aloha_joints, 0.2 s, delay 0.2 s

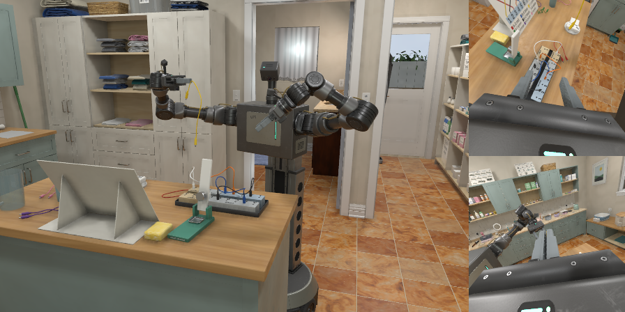R joints 97 44 -53 89 -35 42 98, 551 -135 538, 4 100 3, 100 -4 0, 3. L joints 112 57 -66 119 -69 22 111, 489 203 354, 37 -65 -67, -87 -50 0, 54. Torso joints 725. Base. Camera 1796 1044 631, -78 -58 -25, -60 80 0
[1.950, 0.988, -1.158, 2.084, -1.211, 0.388, 1.943, 0.49, 1.696, 0.772, -0.926, 1.558, -0.615, 0.741, 1.714, 0.02, 0.725, 0.000, 0.000, 0.000]

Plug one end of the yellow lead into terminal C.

[1.950, 0.989, -1.157, 2.085, -1.210, 0.389, 1.943, 0.49, 1.655, 0.509, -0.919, 1.521, -0.543, 0.622, 1.696, 0.03, 0.725, 0.000, 0.000, 0.000]
